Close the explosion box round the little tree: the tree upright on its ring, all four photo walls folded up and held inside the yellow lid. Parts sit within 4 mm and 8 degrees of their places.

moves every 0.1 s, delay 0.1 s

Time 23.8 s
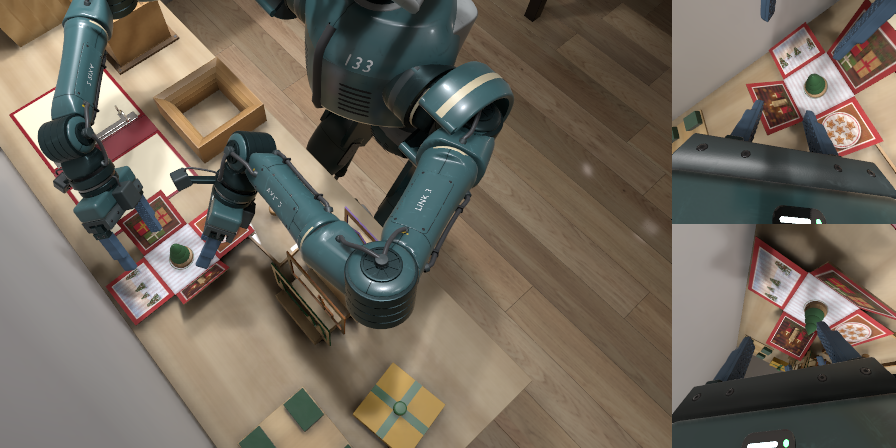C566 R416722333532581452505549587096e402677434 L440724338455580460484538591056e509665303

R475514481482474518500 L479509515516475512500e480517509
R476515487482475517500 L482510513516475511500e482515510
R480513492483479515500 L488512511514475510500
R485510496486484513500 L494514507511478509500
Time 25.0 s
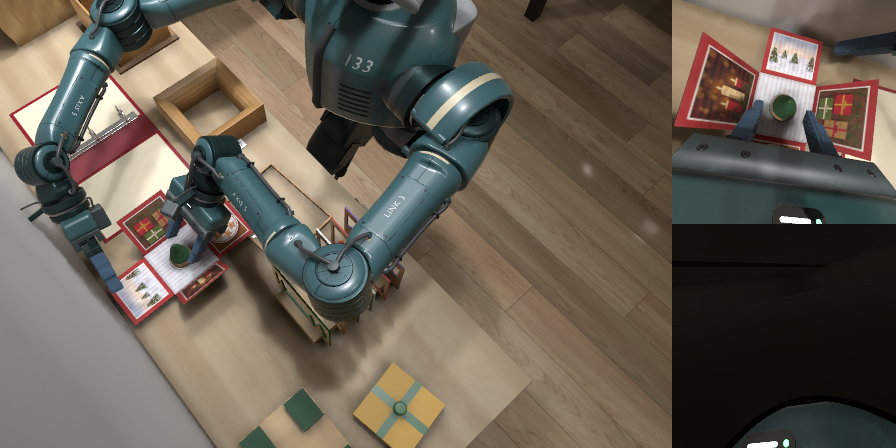C566 R403730325532573440449567554110e403688431 L429736344458582461432500573056e500678308

R503517497 L491516492500501500500
R503514497 L493516494
R505509495 L496512496
R506503493 L498507498
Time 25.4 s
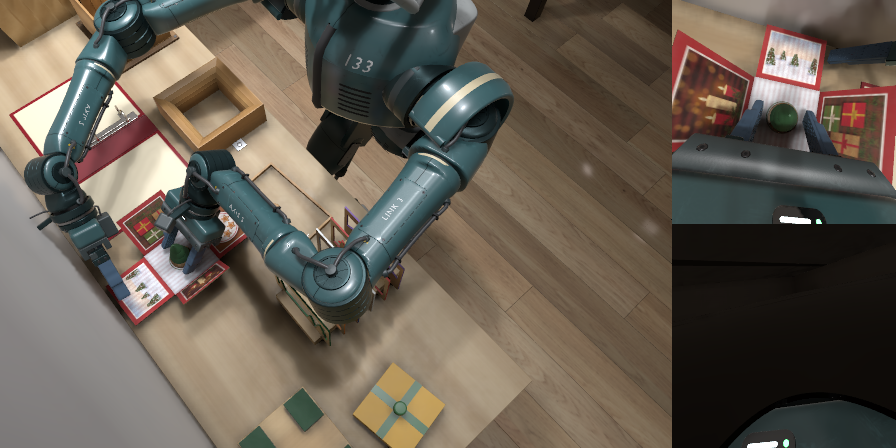C566 R404736323532573440449567554110e405692430 L425742341457582462433500574056e500682308

R505499494
R502498496
R501495498501499499500
R503489500502497497500
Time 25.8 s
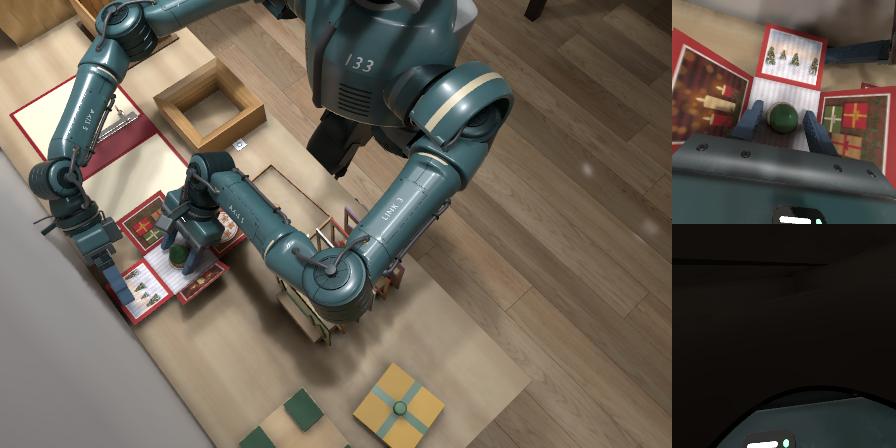C566 R406736322532573440449567555110e405691428 L425742340457582461433500574056e499682308

R505483502503496496500 L500504500
R508481505503495496500
R512480509503494496500
R515481512504494495500e497487503
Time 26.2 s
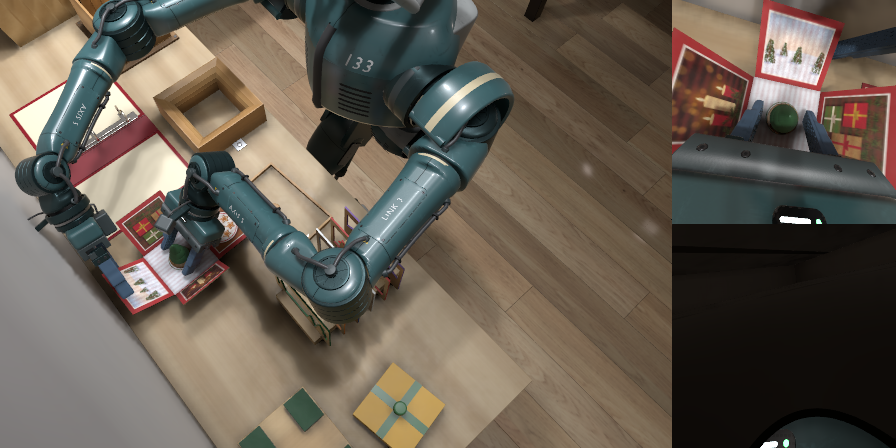C566 R409728324540574447449567554110e405688427 L425742340457582461433500574056e499682308

R519486514504494495500 Le499499501
R520492515504494495500
R519499514504495495500
R515503512504496496500
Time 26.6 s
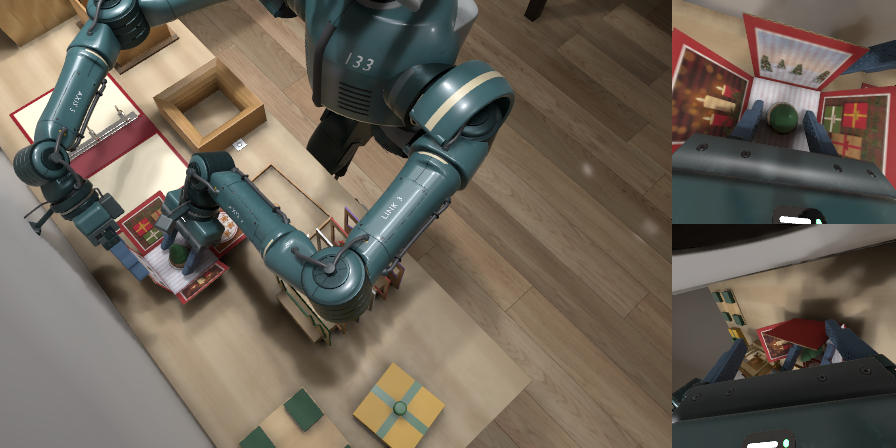C566 R416723330548574454449567554110e404684429 L425742340457582461433500574056e499681308

R509503507
hold
R497500498499501500500
R492499493499502501500
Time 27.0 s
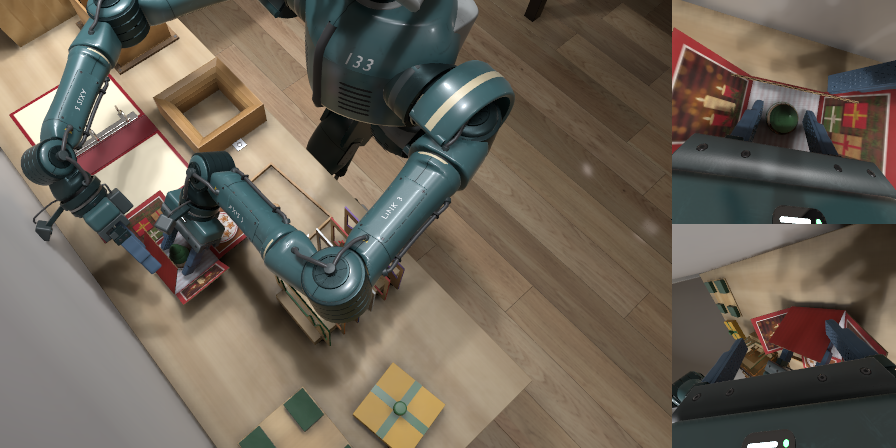C566 R419724332551574457449567554110e404685430 L425742340457582461433500574056e499681308

R487501488498503502500
R484502486497504503500
R483504487497505504500
R483504491497505504500 L501503500
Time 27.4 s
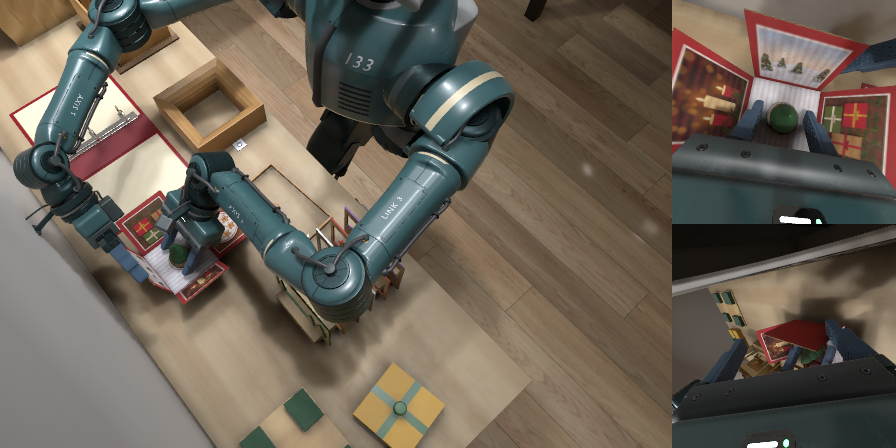C566 R413725327546574451449567555110e405685427 L425742340457582461433500574056e499681308

R482499498497503503500 L504493503
R482493507498502502500 L508481507501500499500
R486483518 L510472509506498499500
R491476528501501501500 L511472509512496498500
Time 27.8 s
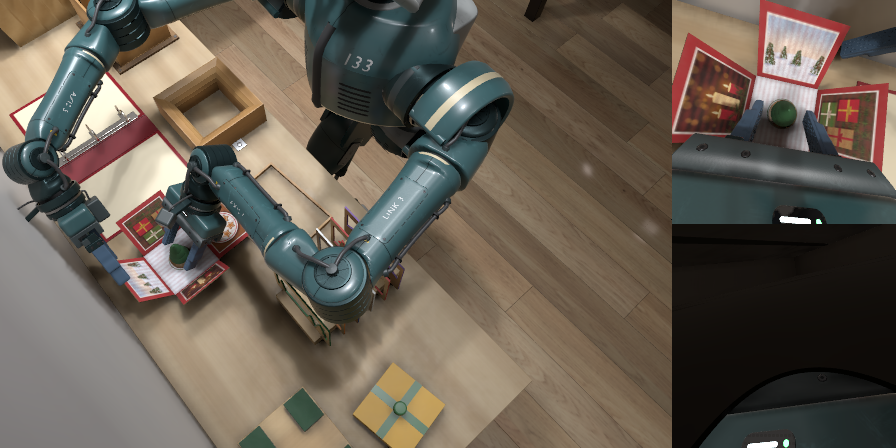C566 R406722329541574447449567554110e403684431 L428736343458583464432498573056e501678307

R492468538502500501500 L508476504521492496500
R495466545503499501500 L503481499528488494500
R504471551503499501500 L499488494532485492500
R516482554503499500500 L497494492532485490500e511509493
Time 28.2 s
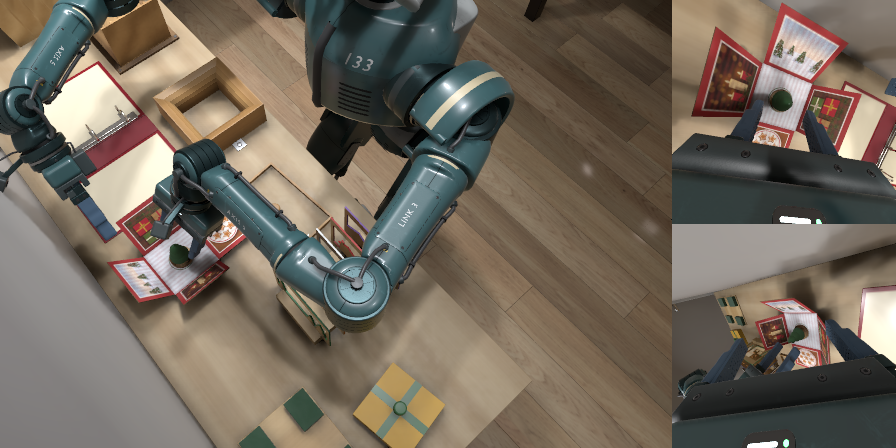C566 R404709347540577450448564556110e399677448 L429727343469595491421480557056e507679303

R529498551503498499500 L494499490531485488500e505509497
R539511544 L493503489530484486500
R547524530501498498500e501508533 L494505490529484483500
R550532516500498497500e501508519 L496506491527485481500
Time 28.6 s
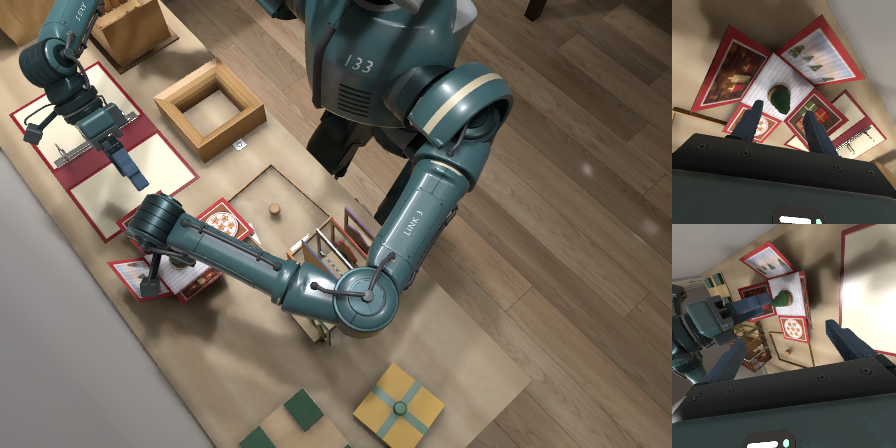C566 R418712365541577452448563557110e398679466 L427728339486595528406478527056e507684303

R549537498e500512500 L498507494525486480500
R544538486499499497500e499517485 L500509497523487481500
R535532482 L500513504515491487500
R525525485498500498500 L501518509507496493500
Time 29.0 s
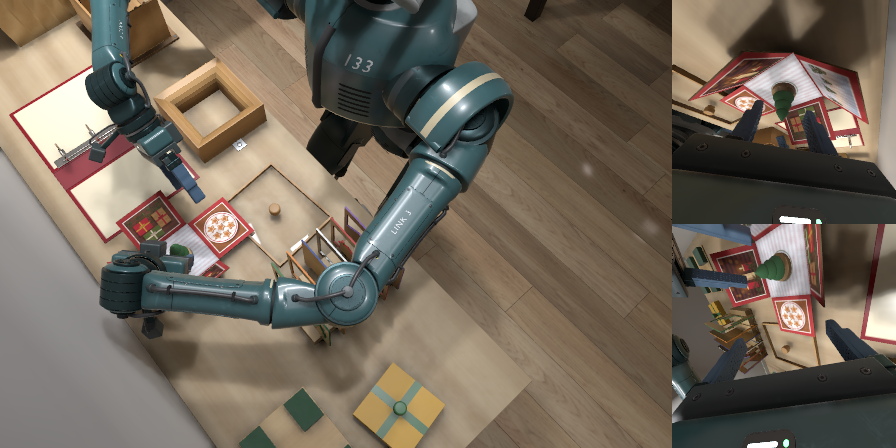C566 R437727362545575452449566555110e398684463 L427732337502583556400498506056e501690308

R514513491 L501513508
hold
hold
hold
